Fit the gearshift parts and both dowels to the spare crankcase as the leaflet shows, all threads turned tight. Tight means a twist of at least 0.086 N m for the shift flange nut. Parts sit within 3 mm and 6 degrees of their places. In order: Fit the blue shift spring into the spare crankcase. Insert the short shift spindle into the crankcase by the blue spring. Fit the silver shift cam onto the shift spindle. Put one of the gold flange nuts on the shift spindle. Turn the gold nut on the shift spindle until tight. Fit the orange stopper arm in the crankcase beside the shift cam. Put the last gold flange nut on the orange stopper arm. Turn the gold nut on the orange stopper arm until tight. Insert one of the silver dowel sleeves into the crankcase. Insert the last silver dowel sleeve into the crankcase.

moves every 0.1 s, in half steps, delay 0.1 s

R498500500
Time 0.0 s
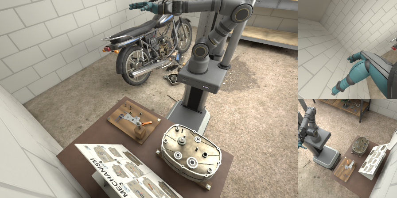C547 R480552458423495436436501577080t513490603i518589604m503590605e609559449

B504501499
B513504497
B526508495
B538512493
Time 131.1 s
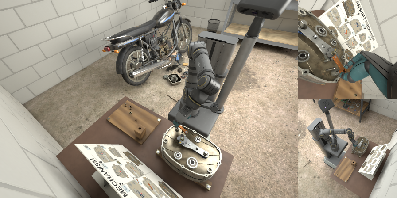C547 R525638338484598515424498435006t513525604i513550606m506538553e557597428

R498512500
R498512500
R498512500
R498512500
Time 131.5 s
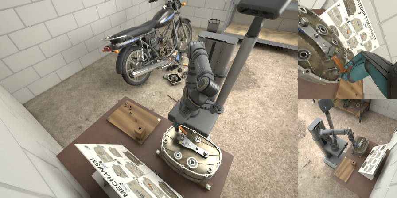C547 R525640338484598515424498435006t513525604i513550606m506538553e556597428

R498512500
R498512500
R500510500
R500508500
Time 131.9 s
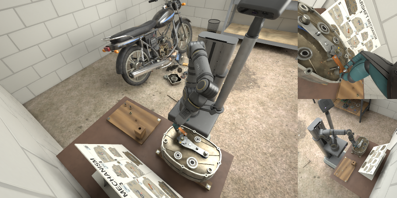C547 R525642338484598515424498435006t513525604i513550606m506538553e556597428

hold
hold
R498500500
hold
hold
hold
R498500500
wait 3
Rt502515495i502485495
R498502500t501508498i501493498
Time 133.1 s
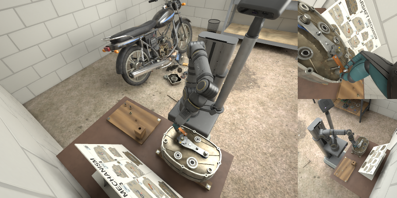C547 R525642338484598515424498435006t513525604i513550606m506538553e556597428

R498504500500498500500t500499500i501500500
Ri500501500
Rt500498500i500501500
Rt500498500i500502500
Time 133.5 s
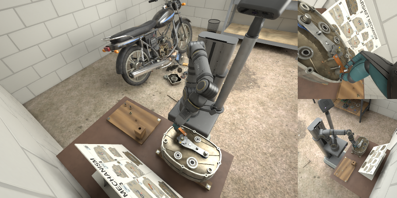C547 R525642338484598515425498434008t513524604i513552606m506538553e556597428

Rt500497500i500503499
Rt500496500i500506499m500500503e488500500
Rt500498500m500499506e474502501
Rt499500500i499503500m500498506e464504501
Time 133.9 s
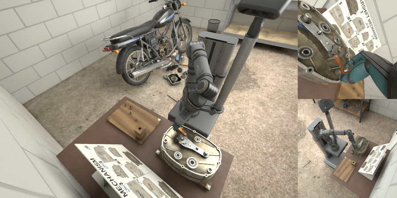C547 R525642338484598515425498434014t513520604i513557605m506537556e554598429

Rt500501500m499499506e462504501
R498488500
R496470499500502500500
R485462510494506499500e490508513
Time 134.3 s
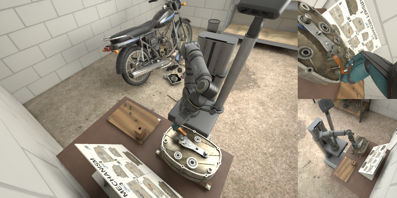C547 R525640338484598515425498434014t513521604i512558605m505536561e550598429

R462468529484510500500m500500501e486520543
R435484554467514502500e485542585
R412500575449518505500
R400516586444524509500e504582626
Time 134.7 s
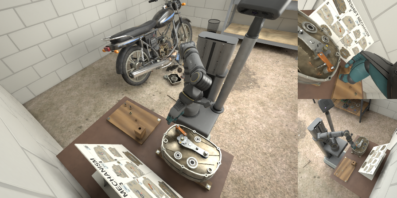C547 R517637344484599503421489440013t513521604i512558605m505536562e548601435

R398526588454532510500e499584605
R398532584473536509500e491568569
R397536579487540506500e491548541
R395538579498542504500e493526521
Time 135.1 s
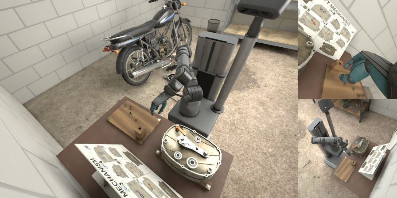C547 R496642361476595481411470465013t513521604i512558605m505536562e547618457

R395542577504544501500e495510505
R395544577509544493500e497490490
R395548575514542482500e500464468
R396552571516536472500
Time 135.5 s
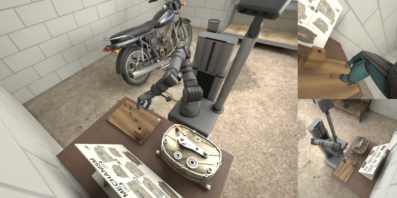C547 R478650375476597490404475488013t513521604i512558605m505536562e546618456

R401556566517530466500
R418558554512524469500
R445554533507516481500e470484470
R472540515503508490500
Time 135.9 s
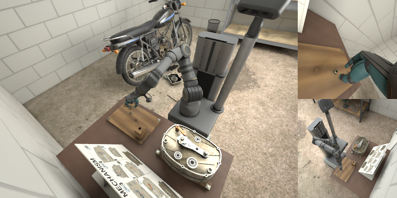C547 R465659385493600499400493501013t513521604i512558605m505536562e543612450

hold
R496506499
hold
hold
hold
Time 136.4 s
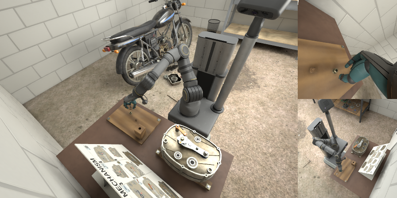C547 R462663386495600500400495504013t513521604i512558605m505536562e541611448

R497512490500502502500
R496526483500504502500
R494534481
R496530487t500502500i500497500
R497526494t500505500i500495500
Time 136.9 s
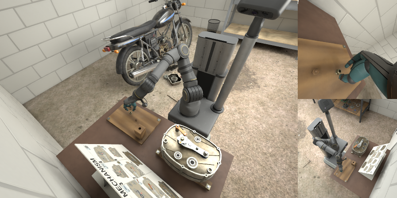C547 R462667384495600500400495505013t513521604i512558605m505536562e539609445

R499522496i500495500
Rt500504500i500495500e494502499
Rt500504500i501495500
Rt500504500i501495500
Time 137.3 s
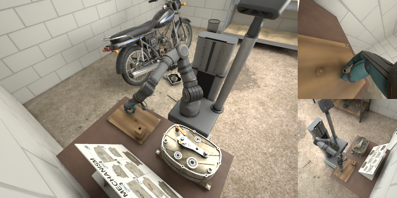C547 R462671383495600500400495505006t513526604i513553605m505536562e538609444

R500500500t500504500i501495500
Rt500501499i500498499
Rt501505498i501494498m500500499
Rt501509497i501490496m500500497
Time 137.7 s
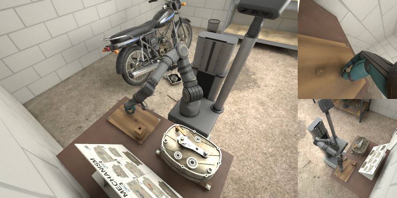C547 R462671383495600500400495505003t513527605i513550606m505536562e538609444

R498500500t501511497
Ri502490497m500500497
Rm500500497
hold
